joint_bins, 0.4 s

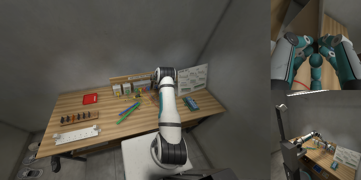R joints 17 63 76 97 -67 67, 638 -418 156, -10 -92 -37, -91 24 -34, 23, tips 0 -22 146, 19 -6 146, 9 11 146, 12 -17 93, -13 -4 147. Torso joints 784. Base. Head -14 49. Camera 20 166 878, 64 -16 -75, -24 -97 0

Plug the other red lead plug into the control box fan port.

128 128 128 128 128 128 50 128 122 128 132 127 128 131 132 128 128 128 128 124 127 128 128 128 128 128 128 128
